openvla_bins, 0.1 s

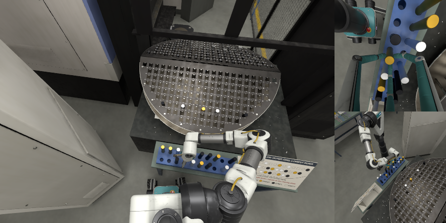R 132 360 1188, 1 48 88, 42 -80 43, 24, tips 0 -20 199, 15 8 199, -16 9 199. Base. Camera 1365, 0 -48 -88

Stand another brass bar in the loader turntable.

128 127 126 128 128 128 67 128 138 121 117 121 117 139 122 117 128 128 128
